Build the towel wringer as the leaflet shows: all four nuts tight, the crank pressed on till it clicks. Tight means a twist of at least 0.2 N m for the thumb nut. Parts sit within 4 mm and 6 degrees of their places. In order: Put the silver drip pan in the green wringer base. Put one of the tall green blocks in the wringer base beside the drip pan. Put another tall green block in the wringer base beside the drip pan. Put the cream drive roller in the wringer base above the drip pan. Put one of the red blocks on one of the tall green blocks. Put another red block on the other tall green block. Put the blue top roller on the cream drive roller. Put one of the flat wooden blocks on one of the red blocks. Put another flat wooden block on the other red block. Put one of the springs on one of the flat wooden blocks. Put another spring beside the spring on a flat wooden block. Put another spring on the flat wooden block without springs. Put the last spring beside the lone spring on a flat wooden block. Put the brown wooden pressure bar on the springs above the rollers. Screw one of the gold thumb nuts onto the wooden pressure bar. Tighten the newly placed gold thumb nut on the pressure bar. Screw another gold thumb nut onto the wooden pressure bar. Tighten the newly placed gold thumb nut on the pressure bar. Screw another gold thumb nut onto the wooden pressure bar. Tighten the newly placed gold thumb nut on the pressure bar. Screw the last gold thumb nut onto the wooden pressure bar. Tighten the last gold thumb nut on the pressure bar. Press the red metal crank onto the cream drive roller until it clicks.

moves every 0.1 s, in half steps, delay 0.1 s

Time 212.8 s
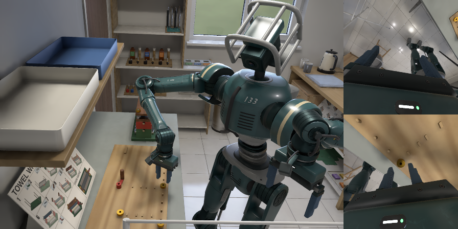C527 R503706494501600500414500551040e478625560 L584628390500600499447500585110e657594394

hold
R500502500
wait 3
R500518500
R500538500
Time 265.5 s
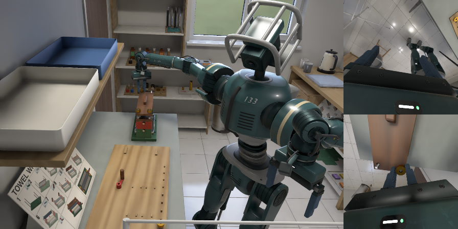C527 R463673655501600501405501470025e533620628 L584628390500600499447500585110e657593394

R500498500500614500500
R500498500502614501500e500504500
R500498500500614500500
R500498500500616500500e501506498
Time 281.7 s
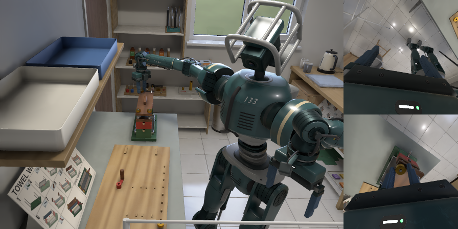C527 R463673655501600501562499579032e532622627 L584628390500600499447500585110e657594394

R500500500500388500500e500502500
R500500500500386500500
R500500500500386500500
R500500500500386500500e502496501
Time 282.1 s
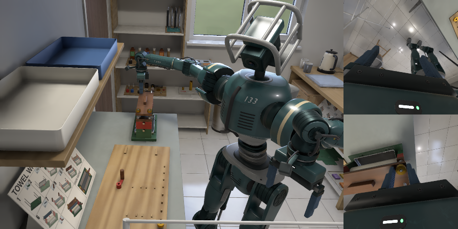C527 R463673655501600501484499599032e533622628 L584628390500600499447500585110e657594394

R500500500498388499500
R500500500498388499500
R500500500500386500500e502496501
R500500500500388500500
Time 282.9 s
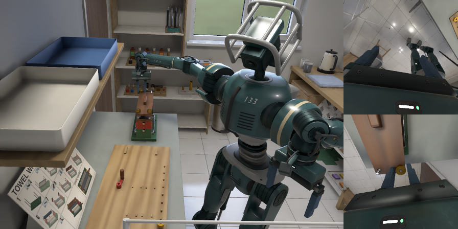C527 R463673655501600501403501475032e533620628 L584628390500600499447500585110e657594394

R500500500500426500500
hold
R500500500500528500500
R500500500500576500500
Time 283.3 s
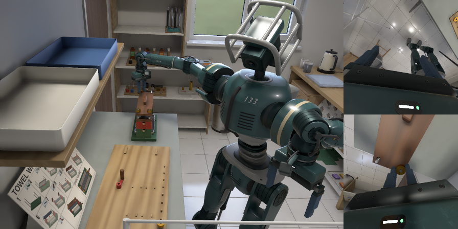C527 R463673655500600501421501439024e533620628 L584629390500600499447500585110e657594394

R500500500500598500500e496504500
R500500500500602500500
R500500500500602500500
R500500500500602500500e498504499
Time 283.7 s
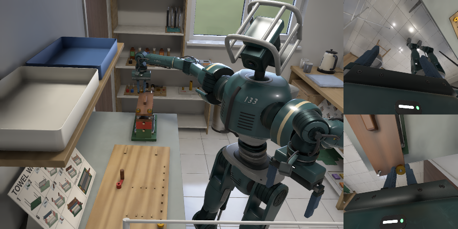C527 R463673655501600501400501504024e533620628 L584628390500600499447500585110e657594394

R500500500500602500500
R500500500500602500500
R500500500500602500500e501506498
R500500500500602500500
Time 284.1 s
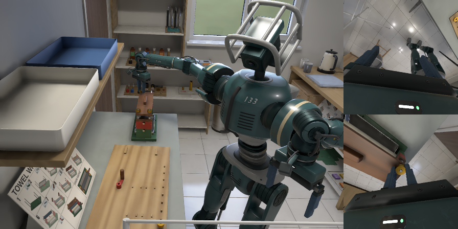C527 R463673655501600501429500571024e533620628 L584628390500600499447500585110e657594394

R500500500500602500500
R500500500500602500500e498504499
R500500500500602500500
R500500500500602500500
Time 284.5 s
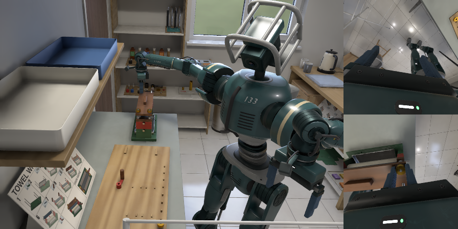C527 R463673655501600500496500600024e532621628 L584629390500600499447500585110e657594394

R500500500500602500500e503504499
R500500500500596500500
R500500500500562500500
hold
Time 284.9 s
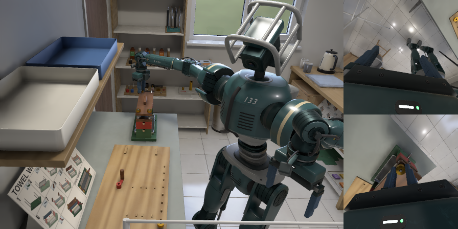C527 R463673655501600500561499579024e532622627 L584628390500600499447500585110e657594394

hold
hold
R500500500502542501500e503508499
R500500500502584501500
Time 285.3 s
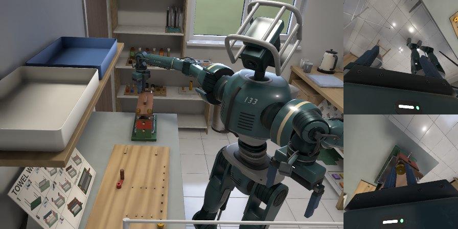C527 R463673655501600500567499574024e532622627 L584628390500600499447500585110e657594394

R500500500500602500500
R500500500500602500500e498506499
R500500500500602500500
R500500500500604500500
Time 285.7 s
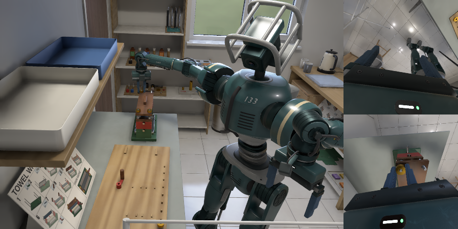C527 R463673655501600500599499511024e532623627 L584629390500600499447500585110e657594394

R500500500500604500500e498506499
R500500500500604500500
R500500500500604500500
R500500500500598500500e498506499
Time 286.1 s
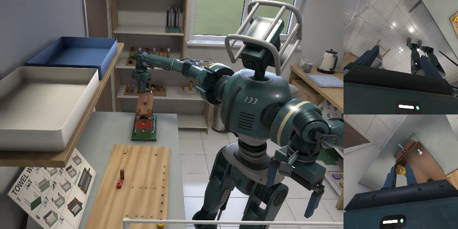C527 R463673655501600500580500440024e532624627 L584628390500600499447500585110e657594394

R500500500500564500500
hold
hold
hold
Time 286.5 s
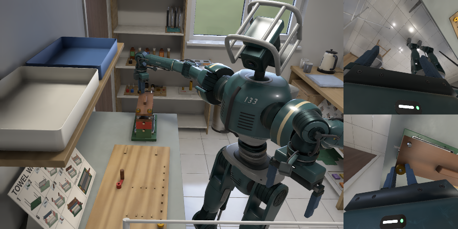C527 R463673655501600500554500416025e532625627 L584628390500600499447500585110e657594394

R500500500500504500511
hold
hold
R500500500500500500500
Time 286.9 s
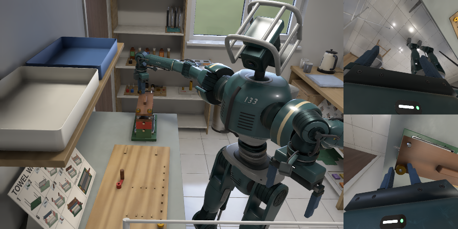C527 R463673655501600500553500415036e532625627 L584628390500600499447500585110e657594394

R500476496500498500500
R502432490500494500500
R508416466500480500504
R517434431502460501500e535482511
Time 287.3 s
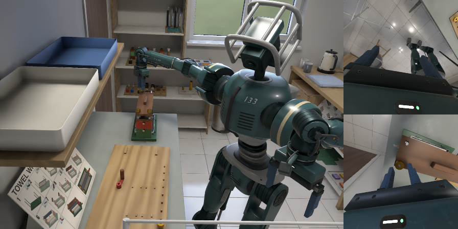C527 R463664653500600500555500417036e532624627 L584628390500600499447500585110e657594394

R522462405502446501500e546476514
R526484393501438498500e543466512
R523496390499436497500e535462509
R522504387497436497500e524464506
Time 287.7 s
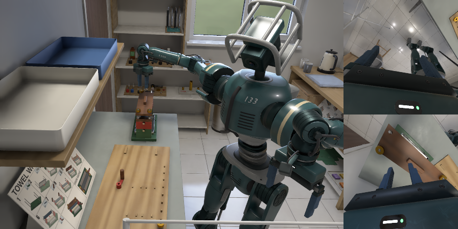C527 R468657633500600502583501445040e540619630 L584629390500600499447500585110e657594394

R522508387498434495500e508484501
R523512388498434495500e500500500
R522514387497434497500
R522514387499434497500
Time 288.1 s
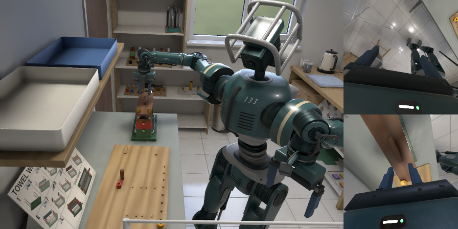C527 R472659610502600502599498489040e543615630 L584628390500600499447500585110e657594394

R521514389499434497500
R521516389499434497500e461502489
R521520389497434497500e452504490
R520522391497434497500e444500484
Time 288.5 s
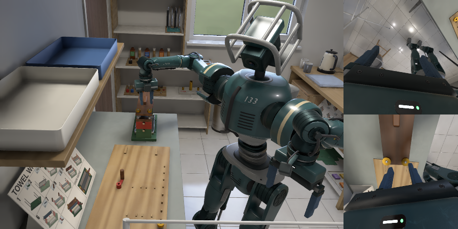C527 R477662587503600503593496536040e537614629 L584628390500600499447500585110e657594394

R520524391499432497500
R519526393498432499500
R519528393496434498500
R518530394497434497500
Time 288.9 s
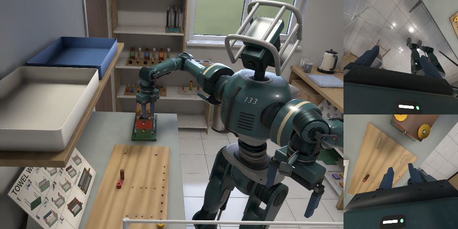C527 R481667564503600504564495577040e524613625 L584628390500600499447500585110e657594394

R517530394498432499500
R518530394498432499500
R518532394498432499500
R518532394498432499500e414504418
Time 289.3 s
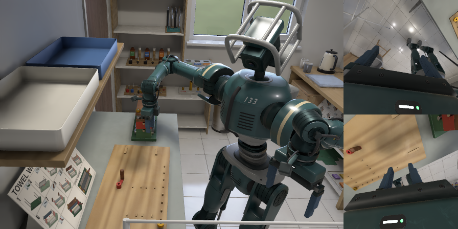C527 R485674541503600504519496598040e505614614 L584628390500600499447500585110e657594394

R518532394496432498500
R517532394496432498500
R518534394498432499500
R518534394498432499500
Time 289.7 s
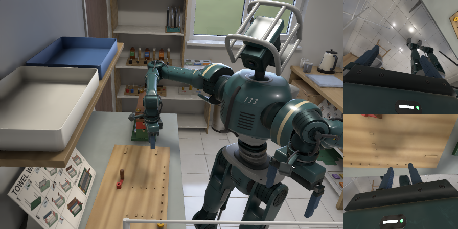C527 R489681519502600504469497595040e488616594 L584629390500600499447500585110e657594394

R518534394498430499500
R518534394496430498500
R518534394496432500500e479516390
R518534396497432501500e487514391
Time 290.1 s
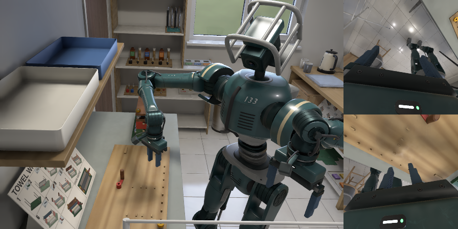C527 R493688496501600503426499567040e479621570 L584628390500600499447500585110e657594394

R518532394497430501500e496516391
R518534394498430499500e505520395
R517534394496430498500e513518396
R516534395498430499500
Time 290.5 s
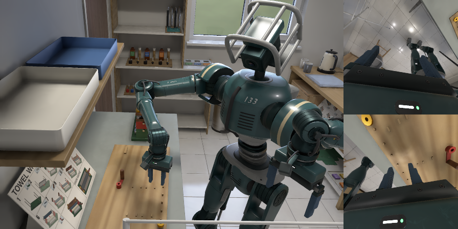C527 R497696474500600503402500522040e478625546 L584628390500600499447500585110e657594394

R518534396497430501500
R518534396497430501500
R514532404496436498500
R512526418498446499500
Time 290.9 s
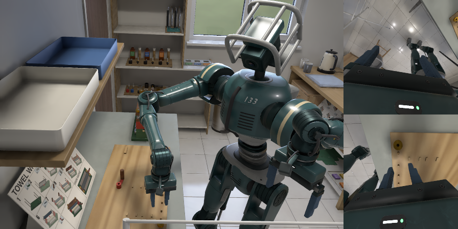C527 R501703451500600502404501471040e484629524 L584628390500600499447500585110e657594394

R507518444497464501500
R502508475497484501500
hold
hold
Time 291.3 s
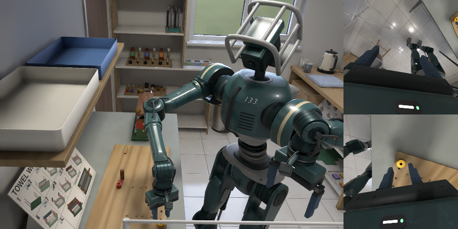C527 R503706442500600501413500450040e490631513 L584629390500600499447500585110e657594394

hold
R500518500
R498538499
R499548502
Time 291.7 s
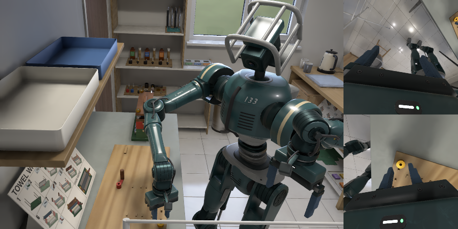C527 R503709442500600500413500451040e491632513 L584629390500600499447500585110e657594394

R497544501
R500528500
hold
R500500500
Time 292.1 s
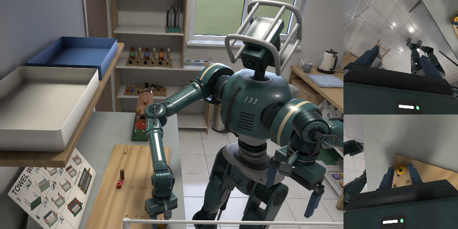C527 R503716442500600500413500451040e493637512 L584628390500600499447500585110e657594394

R498498499500500500460
hold
R500500500
hold
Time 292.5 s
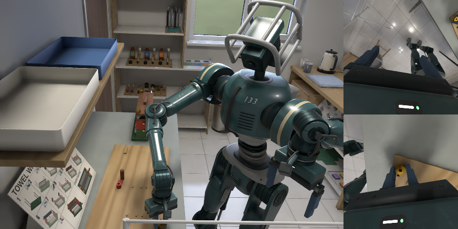C527 R503716442500600500413500451026e493637512 L584629390500600499447500585110e657594394

hold
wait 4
R500482500
R501458503
R498428514
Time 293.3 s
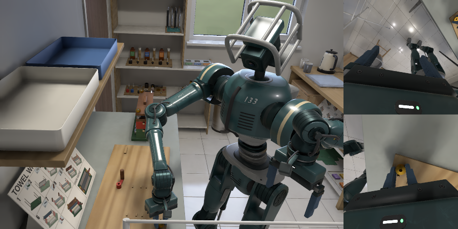C527 R503715442500600501413500451025e492636512 L584629390500600499447500585110e657594394

R495410535
R491414564
R490432587
R488448602
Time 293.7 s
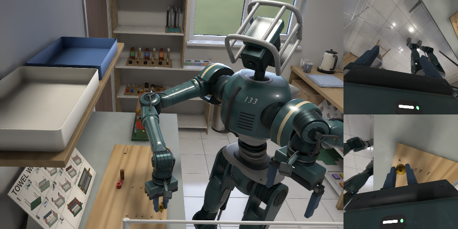C527 R502698449500600500413500451025e485627521 L584629390500600500447500585110e657594394

R488458606501498498500
R489466609
R488468611
R487470613503500499500
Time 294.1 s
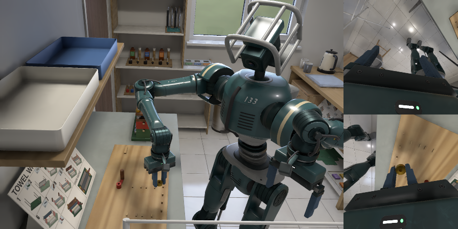C527 R499689471500600499413500450025e478621542 L584629390500600500447500585110e657594394

R485472612
R485472612e511478619
R487474613e521476621
R487474613501498498500
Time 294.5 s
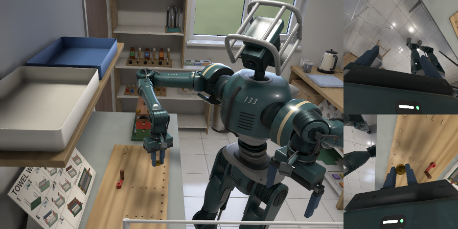C527 R496682494500600500413500450025e478616566 L584628390500600500447500585110e657594394

R487474613
R486474614
R486474614
R487474613
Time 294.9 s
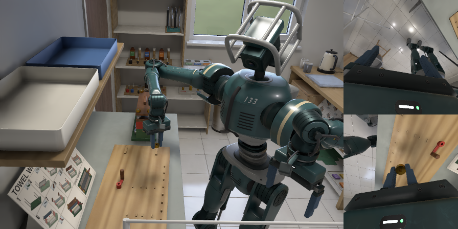C527 R493677518501600500414501449025e487613593 L584628390500600499447500585110e657594394

R487474613
R487474613
R487474613
R487476613503498499500
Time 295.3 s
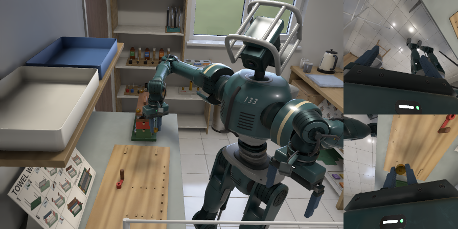C527 R491671542501600500414501449025e507614615 L584629390500600500447500585110e657594394

R486476614e609512555
R486476614e602516541
R487478613e595518531
R489480613e585516520
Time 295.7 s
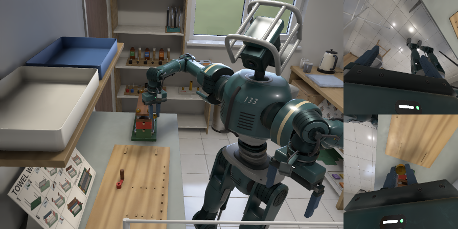C527 R488666565501600500414501448025e530616627 L584629390500600500447500585110e657594394

R488482615e577512514
R486486614500498500500
R486490614e560488507
R486492616502500501500e549484504
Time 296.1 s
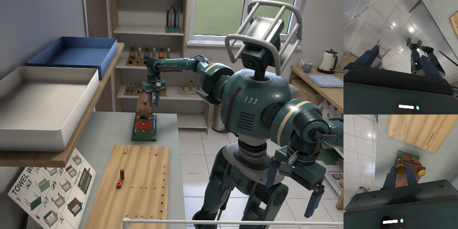C527 R486662589502600500415501448025e547619631 L584629390500600499447500585110e657594394

R486496616
R486500616502500501500
R486500616
R486502614502498501500e506500501
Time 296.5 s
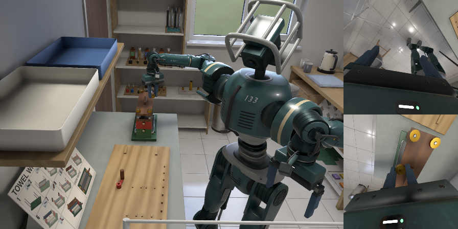C527 R483661614502600500415501448025e554616631 L584629390500600499447500585110e657594394

R486504614e496504500
R486506616e489500500
R485508614e478496499
R486510601
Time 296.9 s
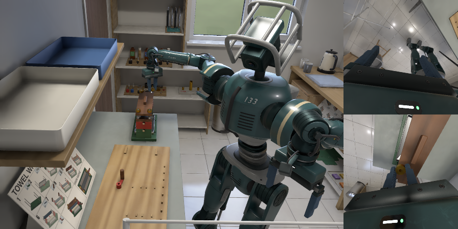C527 R480661638501600499415501447025e554616631 L584628390500600499447500585110e657594394

R488510582
R491506549
hold
hold
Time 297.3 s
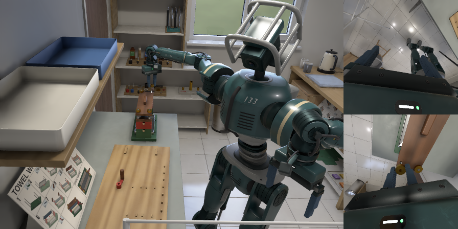C527 R478663655501600499415501447025e548615631 L584628390500600499447500585110e657594394

R498498499502500501500
R500502500
R500512500
R498520499
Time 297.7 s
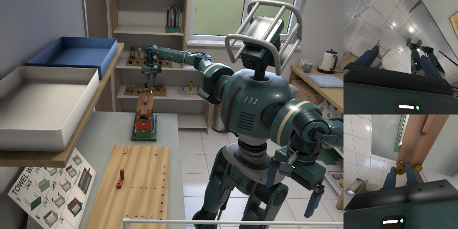C527 R478663655501600501415501447025e548615631 L584628390500600499447500585110e657594394

R498522499
R498518499
R500514500
R500512500
